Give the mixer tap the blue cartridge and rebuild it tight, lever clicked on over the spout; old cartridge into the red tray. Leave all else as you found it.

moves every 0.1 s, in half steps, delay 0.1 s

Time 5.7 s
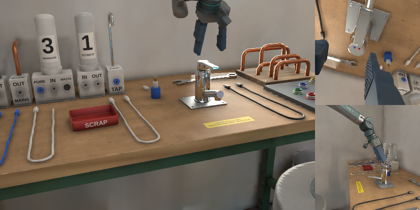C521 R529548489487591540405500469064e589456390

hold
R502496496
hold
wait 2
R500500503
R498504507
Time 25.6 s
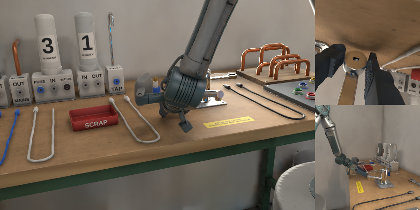C521 R502587459483556581402499480038e554466393

hold
hold
hold
R502496499500500500515
hold
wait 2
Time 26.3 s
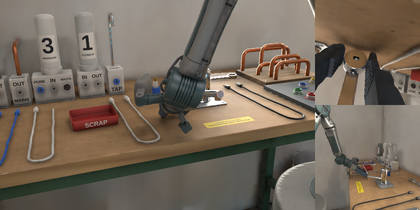C521 R501587459483556581402499480054e554466393

hold
hold
hold
hold
R500498497
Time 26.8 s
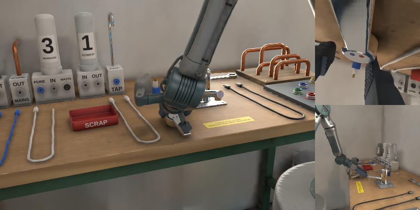C521 R501587459483556581402500480053e554466393

R498494494
R499484486
R502472477
R507462468
R509454464
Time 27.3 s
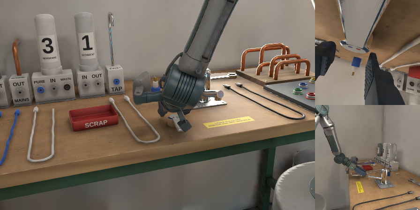C521 R501583456483556581402500480053e559464389

R509454461500502500500
R509458464
R507468474
R506478485
R504490492
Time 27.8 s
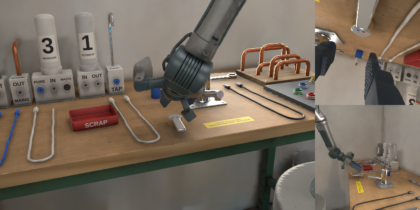C521 R503573447483556581402499480053e569460384

hold
hold
hold
R506490508495506509500
R511480520485514520508
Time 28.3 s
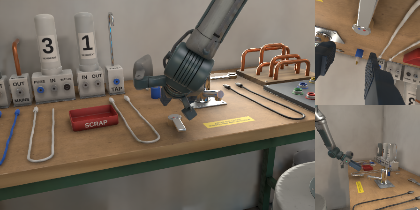C521 R503572447484557581402497482053e570459384

R520468540472530536500
R530458558461546550500
R538452572455562558500
R544448578450572559500
R549452584449580558500
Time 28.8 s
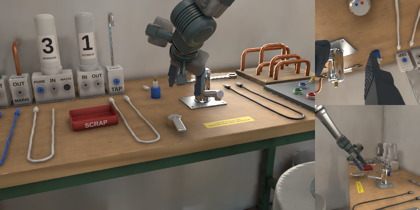C521 R511562464487577563417457536061e586456385

R554458585451588553500
R559472584452594545500
R560484580454598538500
R562496576456602528500
R566502570457604520500
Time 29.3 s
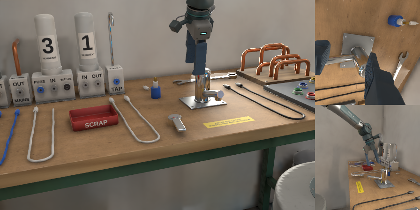C521 R526555488495595531499469595061e583458397

R562504560462598511500
R553502549468586503500
R538500531477562498500
R524500517486538496500
R512498505495518497500
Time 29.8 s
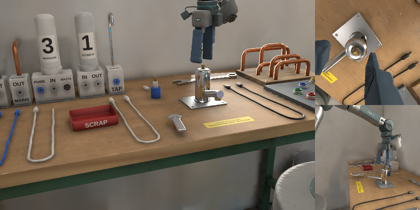C521 R538556500503600505563495578061e578465416

R506498501499506498500
hold
hold
R499504498
R497510500
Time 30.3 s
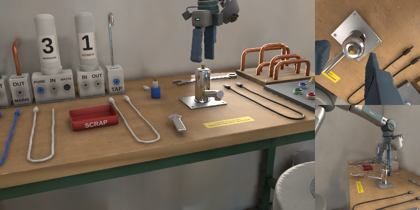C521 R538557501504600504565495576061e578465417

R498522501
R500530500
R500534497
R499534496
R498526494
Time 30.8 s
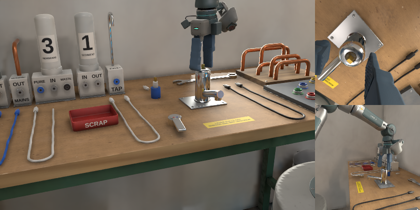C521 R538565501504600504565495576061e577466419

R498514494
R501504494
hold
R502498499
R502498499500500500460
R502498499500500500460
